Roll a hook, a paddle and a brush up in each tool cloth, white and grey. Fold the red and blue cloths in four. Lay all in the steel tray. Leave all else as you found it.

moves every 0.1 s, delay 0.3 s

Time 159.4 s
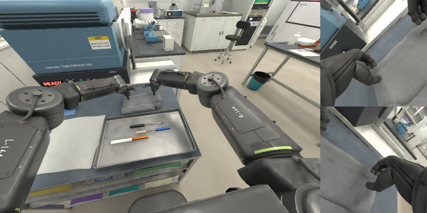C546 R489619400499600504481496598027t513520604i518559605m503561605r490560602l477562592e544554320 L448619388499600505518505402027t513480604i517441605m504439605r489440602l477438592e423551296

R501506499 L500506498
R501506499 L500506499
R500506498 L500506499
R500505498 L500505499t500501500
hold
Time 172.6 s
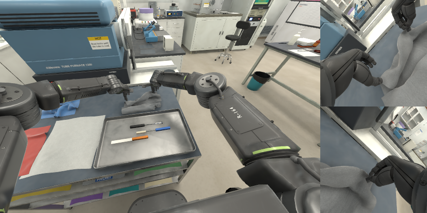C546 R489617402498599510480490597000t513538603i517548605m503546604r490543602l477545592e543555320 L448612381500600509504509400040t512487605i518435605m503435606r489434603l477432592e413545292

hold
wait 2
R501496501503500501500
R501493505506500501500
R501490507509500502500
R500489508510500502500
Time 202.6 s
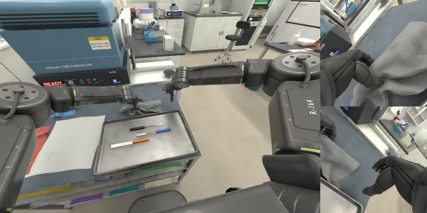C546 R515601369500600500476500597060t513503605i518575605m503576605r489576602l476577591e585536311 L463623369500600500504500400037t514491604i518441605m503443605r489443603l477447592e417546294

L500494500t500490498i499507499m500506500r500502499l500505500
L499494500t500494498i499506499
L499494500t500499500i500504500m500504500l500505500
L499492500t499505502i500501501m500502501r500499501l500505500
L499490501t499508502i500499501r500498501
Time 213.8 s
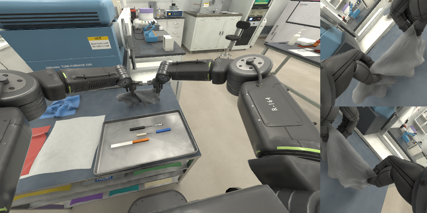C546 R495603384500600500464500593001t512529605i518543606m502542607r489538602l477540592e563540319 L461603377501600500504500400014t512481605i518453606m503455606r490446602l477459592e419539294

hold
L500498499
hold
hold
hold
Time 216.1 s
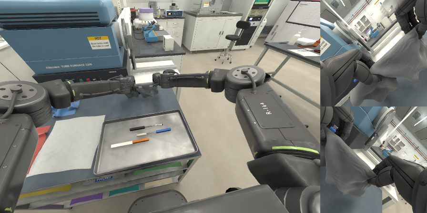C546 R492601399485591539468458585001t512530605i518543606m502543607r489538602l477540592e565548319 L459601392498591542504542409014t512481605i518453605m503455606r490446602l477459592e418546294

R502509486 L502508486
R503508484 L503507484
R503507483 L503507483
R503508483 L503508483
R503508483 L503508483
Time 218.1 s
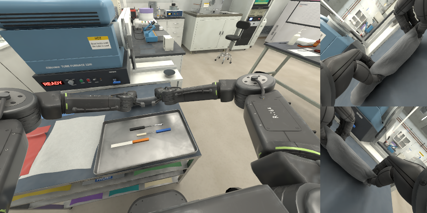C546 R496615379488594531466467588001t512530605i518543606m502542607r489538602l477540592e575553317 L462614372498594533504533406014t513481605i518453605m503455606r490446602l477459592e411548291

R501503489490500496500 L502504489490500500500
R501503492 L502503492492500500500
hold
R500500497498500499500
hold
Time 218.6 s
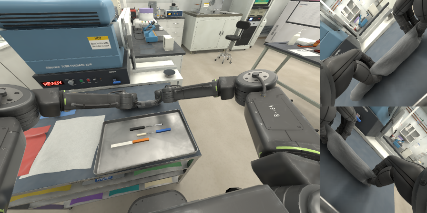C546 R497617375492598520465478591001t512530605i518543606m502542607r489538602l477540592e574550318 L463616368499598521505521402014t513481605i518453605m503455606r490446602l477460592e412546291

hold
hold
R500501500497500499500 L500501499497500500500
R500503501494500498500 L500503500493500500500
R500505502491500497500e485493504 L499505501490500499500
R499505503489500496500 L499505503488500499500
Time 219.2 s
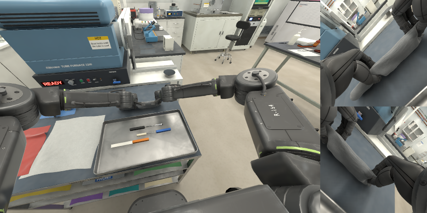C546 R497617373494598516465483592001t512530605i518543606m502542607r489538602l477540592e573549318 L463617367499599517505517402015t513481605i518453606m503455606r490446602l477460592e412545292

R499504505486500494500 L499504505485500499500e515498507
R498502507483500493500 L498503507482500499500e520498509
R498501509481500492500 L499502509480500499500
R497500510480500492500 L498502510478500499500
R497500510479500492500 L499502510478500499500
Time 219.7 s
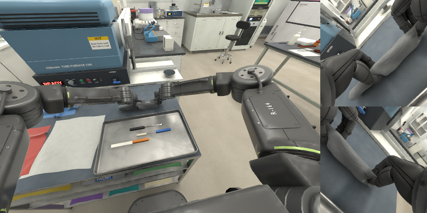C546 R497619374498600505464495593001t512530605i518543606m502542607r489538602l477540592e569547319 L463619367500600505505505400015t513481605i518453606m503455606r490446602l477460592e415545293

R496500509478500492500 L499502510477500499500
R496501509478500493500 L499503509477500498500
R497501507479500493500 L499503508478500498500
R497501504485500495500 L500502504484501498500
R498500501 L500501500490501499500
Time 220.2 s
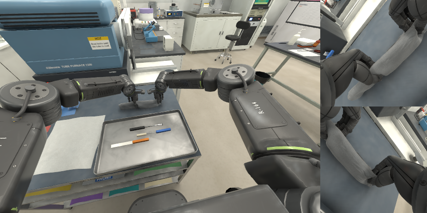C546 R497620377508598482466520592001t512529605i518543606m502542607r489538602l477540592e558548321 L462619371500598480505480402014t513481605i518454605m503456605r490446602l477460592e424548297

L500500498
hold
hold
hold
hold
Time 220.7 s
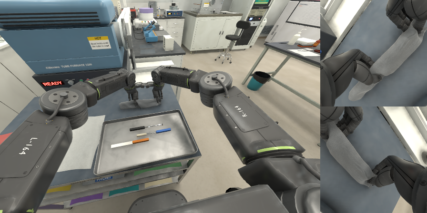C546 R496621379515591461468542585000t512529605i518543606m502542607r489538602l477540592e546554320 L462620372502591458504458409014t513481605i518454605m503455606r490446602l477460592e436555300

hold
L500499498501499501500i500502500
R500498499t502514496i499494498m502496497r500502500l500501500 L500499499t500495500i501500500m500499500l499497500
R500498500501500500500t501504498i499502499m501504498r500510501l499507500 Lt500498500i500492500m500491500r500496500l498486501
Rt501504499i499502499m501503498r500507500 L500498500501500501500t500494500i500494500m500493500r500501500l499486500
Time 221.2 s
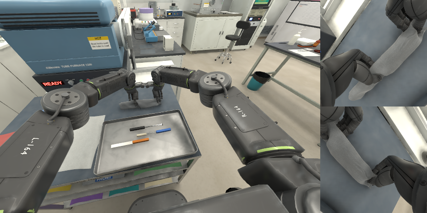C546 R496621379515591461468542585000t512529605i518543606m502542607r489538602l477540592e546554321 L462620373502591458503458410014t513481605i517454605m503455606r490446602l477460592e437555300

R500498500502500500500t500498499i499508499m500508499r500510500l500509500 L500498500502500501500t500500499i499490499m500489499r500496500l501486499
R500498500t501502500i500505499m500503500r500502500l500504500 Lt500498500i500497500m500497500r500501500l501495499
R500498500t501496499i500513498m500507500r500506500l499507500 L499498499t500504500i500494500m500493500r500495500l501493499
R500498500501500500500t500499500i500504500m500501500r500502500l500503500 L499498499502500500500t500502500i500498500m500498500r500498500l501497500
R500498500501500500500t500493500i500506500m500506500r500508500l500507500 L500498500t500507500i500493500m500493500r500492500l501492500
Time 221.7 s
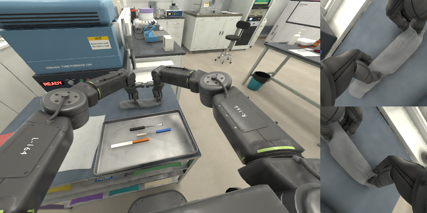C546 R496620380514591462467541585004t512530605i517545606m503547605r489547602l476547592e546554321 L462620373502591459504459409018t513477605i518446606m503447605r490445602l476445592e436555300

R500498500502500500500t500496500i500501500m500503500r500504500l501504500 L500498500t500501500i500499500m500499500r500499500l500499500
R500498500t500491500i500506500m500508500r500508500l500508500 L500498500501500500500t500506500i500495500m500494500r500495500l500495500
R500498500502500501500t500498500i500501500m500502500r500502500l501502500 L500498500502500500500t500502500i500499500m500499500r500499500l500499500
R500498500t500494500i500505500m500506500r500506500l501506500 Lt500507500i500494500m500493500r500493500l500494500
R500497500502500501500t500498500i500502500m500502500r500502500l500502500 L499497499502500501500t500501500i500499500m500499500r500499500l500498500
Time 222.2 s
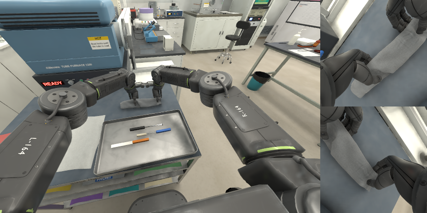C546 R496620380514592463467540586016t513526605i517555605m503553605r489554602l476555592e546553321 L462620374502592461504461408030t513482605i518439606m503439605r490438602l477437592e436554300

R500492500503500501500t500492500i500507500m500507500r500507500l500508500 L499492499503500501500t500506500i500495500m500494500r500494500l500494500
R500487499505500502500t500498500i500502500m500501500r500502500l500502500 L499487499505500501500t500502500i500499500m500499500r500499500l500498500
R500483499506500502500t500494500i500506500m500506500r500506500l500506500 L499483499507500500500t500506500i500495500m500495500r500495500l500497500
R501481498507500503500t500498500i500502500m500502500r500502500l500501500e513484500 L500481498508500500500t500502500i500499500m500498500r500498500e485483497
R500480499507500503500t500493500i500507500m500507500r500507500l500507500 L500481498508500500500t500505500i500495500m500495500r500495500l500497500e487481496
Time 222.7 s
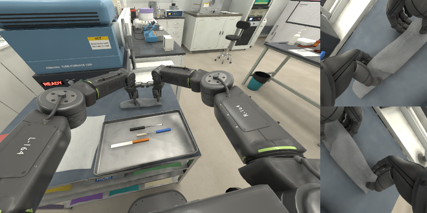C546 R496619381513593465467537587028t513519605i518560605m503560605r489560602l477562592e547553321 L462619374502593462504462407040t513487605i518434606m503434606r490434602l477432592e435554300

R502480497507501503500t500498500i500502500m500501500r500502500l500502500 L497480497508500500500t500502500i500498500m500498500r500498500l500497500e484481494
R508481489509502503500t500494500i500505500m500505500r500505500l500505499 L486481489509499500500t500502500i500498500m500498500r500498500e471478490
R516482478510504503500t500498500i500501500m500502500r500501500l500501499 L472481480510497501500
R522483469511505503500i500501500 L462482472511496501500l500499500
R525483464511505504500t500501500r500498500l500498500 L457482467512496501500t500499500i500501500m500501500r500501500l500501500
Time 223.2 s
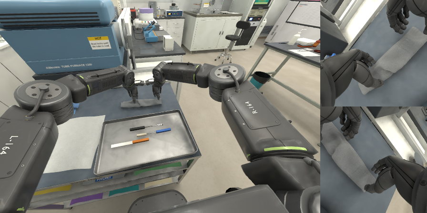C546 R496613381510596474466528590044t512511605i518568605m503568605r489568603l477571592e553547321 L462613375501596472504472404053t512493605i518428606m503428606r490428603l477426592e429547298

R526483463511505504500t501507500i500497500m500498500 L455483465512496501500t500496500
R526483463511505504500t500503500i500498500r500498500l500497500 L454483466512496501500t500499500m500502500r500502500e449481462
R526483463511505504500t500503500r500498500 L454483466511496501500t500498500l499499499e453483460
R525484465511505504500t500508499i500495500m500496500 L457484468511497500500t501492499i500505499m500503499l499498499e458487460
R518488473508504503500t500502500i500499500m500499500 L469488475508498500500t500499500i500500499m500501500e470492470
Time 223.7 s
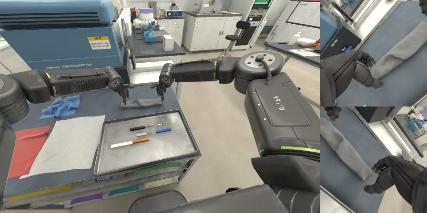C546 R503606372505599487470514595046t513511605i518569605m503569605r489569603l477570592e570537317 L449606367501599487509487401052t512492605i518428606m503428606r490428603l478428593e410537289

R511493484t500498500i500499500m500498500 Lt500502500i500499500m500499500e483497482
L493497493
Lt500503500
hold
hold
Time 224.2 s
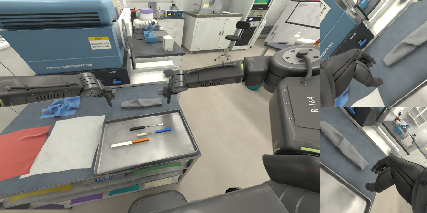C546 R511601362500600500475500597036t513517604i518565605m503566605r489567603l477568591e584532311 L435601357500600500513500401045t513488605i518431605m503430605r490429603l478430593e395532276

hold
hold
R501508498500501500500 L504508490500499500500t500498500i500501500m500501500r500502500l499499499
R501516496500502500500 L507516482500498500500t500492500i500504500m500502500r500503500l499501499
R501523494500503500500 L510523474500497500500t500499500i499500500m500501500l499499499
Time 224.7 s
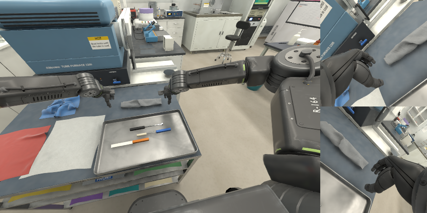C546 R511601361500600500476500597040t513513604i518566605m503565605r489567603l477568591e584532311 L434600356500600500513500401050t513492605i518429605m503429605r490429603l478430593e394531275

R501525494500503500500e494511506 L511525471500497500500t500495500i500503500m500502500r500503500l499500498
R501526494500503500500e494511506 L511526469500497500500t500499500m500502500l499494498e493519498
R501526494500503500500 L511526470500497500500t500497500i500502500m500501500l500500498e492522498
R501524495 L508524478500497500500t501490498i500505499m500503499l500501499
R501521497 L505520487t500499500i500501500m500501500
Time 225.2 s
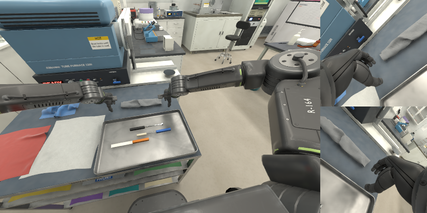C546 R512606360500600500478500598040t513513604i518566605m503565605r489567603l477568591e583535312 L436606350500600500515500401045t513488605i517431606m503431605r490432603l477432594e393533274

R501517498 L502518494t500503500m500502500
R500516499 L501516497i500499500
R500515499 L501516499
R500515500 L500515499
R500511501 L500511501
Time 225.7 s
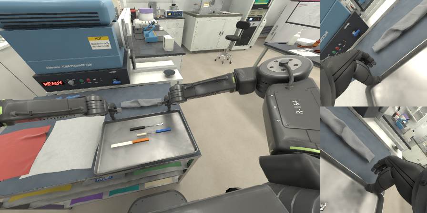C546 R512616359500600500481500598040t513513604i518566605m503565605r489567603l477568591e582539314 L439615343500600500519500402037t513484604i518434605m503433605r490433603l477432592e391540274

R500506502 L499506503
R499502502 L499502505
R499500503 L499500506
R499499503 L499499506
R500499504 L499499506
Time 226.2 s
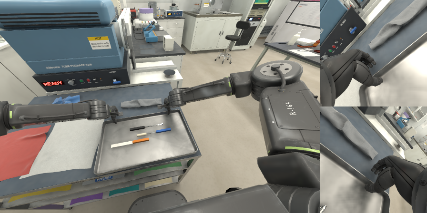C546 R512621359500600500481500598040t513513604i518566605m503565605r489567603l477568591e581543315 L439620343500600500519500402040t513487604i518434605m503434605r490433603l477432592e391543275

R500499504 L499499506
R499499504 L499499506
R499499504 L499500507
R499499504 L499500507
R500499504t500502500 L499500507t500496500
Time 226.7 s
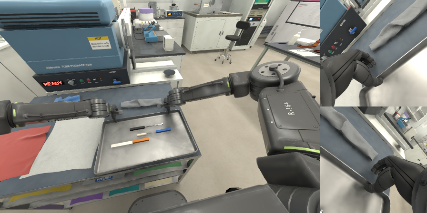C546 R511621361500600500481500598041t513512605i518566605m503565605r489567603l477568591e580543315 L438621346500600500519500402041t513488604i518434605m503434605r490433603l477432592e392544276

R500499504t500503500 L499499506t500495500
R500495500 L499495502t500494500
R500490497t500501500i500498500m500498500r500497500l500498500e500493499 L500489498t500493500
R501481495t500506500r500493500l500493500e502487497 L499480496t500492499e497488495
R501473495t501511498i500495499m500497499r500496500l500496500 L497472496e497483493
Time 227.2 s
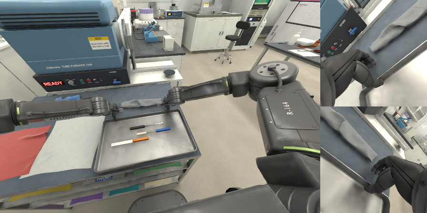C546 R511621363500600500481500598042t512511605i518566605m503565605r489567603l477568591e580543315 L438621348500600500519500402044t513491605i518434605m503434605r490433603l477432592e393544277

R501468496t501517497i500492499m500495499 L496466497e497480492
R501465497t501513497i500492499m500495499r500498499l500499500 L495465498t500499500
R500464497t501511497i500493499m500495499 L495464498t500503500
R500465497t499492502i500502501m500500501 L495466499
R500474497 L497474499
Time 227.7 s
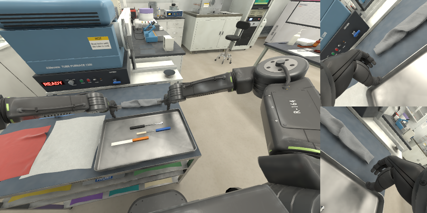C546 R511614362500600500481500598026t513522603i518560604m503562605r489562603l477563591e581539314 L437614348500600500519500402037t513484604i518434605m503434605r490433603l477432592e392540275

L498484499
hold
hold
hold
hold
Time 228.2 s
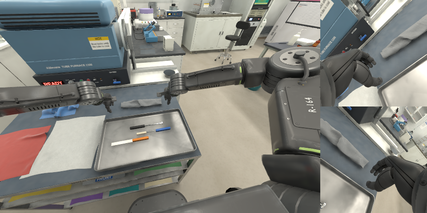C546 R511603361500600500481500598025t513521604i518559605m503559605r489560602l476562591e583533312 L435603348500600500519500402040t513486604i518434605m503434605r490433603l477432592e390535272

R503501492500499500500 L513502494500502500500r500501500l500501500
R506502484500497500500 L526506489500504500500t500495500i500502500m500501500r500503500l500502500
R509503477500495500500e514499493 L538509485500505500500t500498500m500502500e512500514
R510503474500493500500l500499500 L542510483500506500500t500497500m500501500r500503500l500502500e514501516
R510503473500493500500 L544510482500506500500t501492499i500505500m500503500e517500518
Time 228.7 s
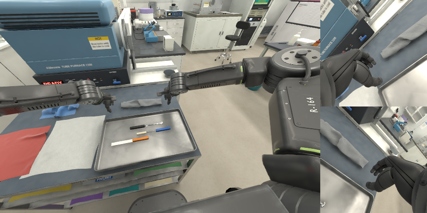C546 R512603360500600500481500598027t512519604i518559605m503560605r489560602l476562591e583533312 L437602347500600500518500402040t513486604i518434605m503434605r490434603l477433592e390534271

R509504473500493500500 L544510482500506500500t500501500i500500501m500501500r500502500l500502500
R509504473500493500500 L544510482500506500500t500497500i500502500m500502500
R509504473500493500500 L544510482500506500500t499501501i500502500m500502500r500502500l500502500
R509504473500494500500 L544511482500506500500t500499500m500501500
R509503473500494500500 L544511482500506499500t500493499i500505499m500502500r500502500l500502500e523505520
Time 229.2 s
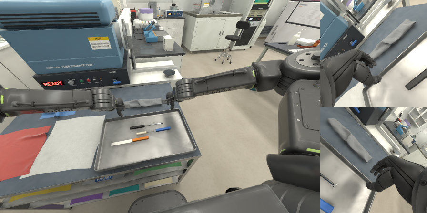C546 R515604351500600501473500596027t512519604i518559605m503560605r489560602l476561591e589533308 L452606341500600500510500401031t513481604i518438606m503437605r490438603l477436592e395535277

R509504473500494500500 L543511482500506499500t500499500i500501500m501500500
R509503474499494500500 L541511482500506499500t500495499i500503499m500502499
R507503480499495500500 L531513486t500503501i500499500m500502500
R504501488 L520514490500503500500
L510517494i500498501
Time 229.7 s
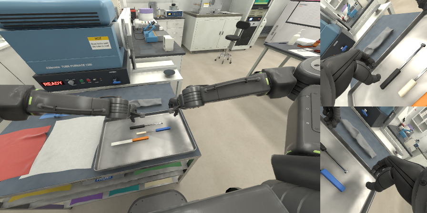C546 R518605341500600501465499593027t512519604i518559605m503560605r489560602l476561591e596535304 L469610335500600500503500400025t513478604i518442605m504439605r490440603l477438592e403536285

L505517496
L502513497
hold
hold
hold
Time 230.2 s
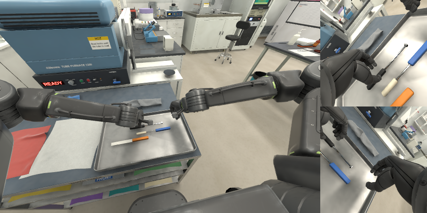C546 R520606337500600500461500592027t512519604i518559605m503560605r489560602l476561591e599536302 L476616332500600500499500400027t513480605i518441606m503441605r490440603l477438592e409540289

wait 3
L500504499
L500508500
L500512500e503506503
L499512500e504506503
L499509500
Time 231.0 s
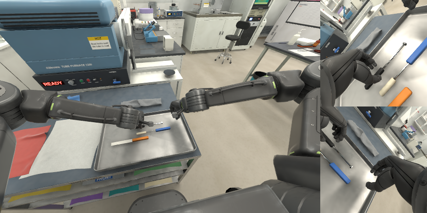C546 R520606337500600500461500592027t512519604i518559605m503560605r489560602l476561591e599536302 L476618332500600500499500400027t513480605i518441606m503441605r490440603l477438592e409542290

hold
L500502499
Lt500497500i500504500m500502500r500504500l500503500
Lt500495500i500506500m500504500r500506500l500505500
Lt500495500i500506500m500505500r500506500l500505500
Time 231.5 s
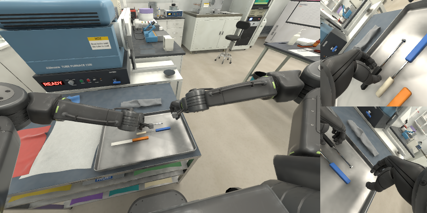C546 R520606337500600500461500592027t512519604i518559605m503560605r489560602l476561591e599536302 L476622332500600500499500400027t513480605i518441606m503441605r490440603l477438592e410544291

Lt500496500i500507500m500505500r500506500l500505500
Lt500496500i500507500m500505500r500506500l500505500
Lt500496500i500507499m500505500r500506499l500505500
Lt500499500m500505500r500506499l500504500
Lt500500499i500502499m500505500r500506500l500504500
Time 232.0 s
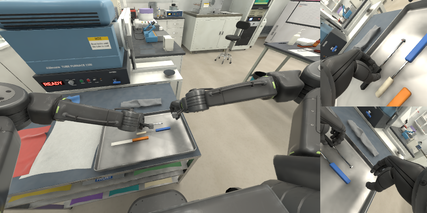C546 R520606337500600500461500592027t512519604i518559605m503560605r489560602l476561591e599536302 L476622332500600500499500400017t513475605i518446606m503445605r490446603l477443592e410544291

Lm500505500l500505500
Lm500505500r500499500
Lt500492499i500504499m500500499r500501499l500505500
Lt501486497i500506498m500500499r500502499
Lt501482494i499508497m500502498r500502499
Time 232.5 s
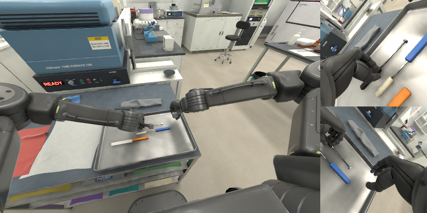C546 R520606337500600500461500592027t512519604i518559605m503560605r489560602l476561591e599536302 L476622332500600500499500400011t513475605i518451606m503453605r490456603l477451592e410544291

Lt501484495
Lt501484495i499510497m501504498r500502499
hold
hold
hold
